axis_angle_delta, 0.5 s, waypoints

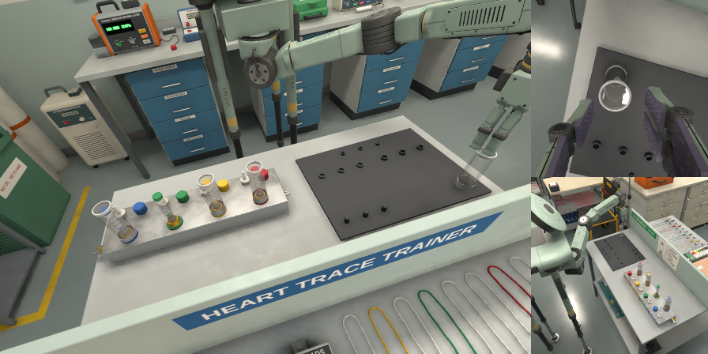R 756 372 156, 0 -1 -100, 28 -96 1, 50. Base. Camera 1040 -175 521, -69 11 -71, 26 96 -11

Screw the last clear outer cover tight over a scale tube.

position: 0.2 0.5 -0.6; rotation: 0.90 -0.44 -0.06 0.7
base: 0.0 0.0 0.0
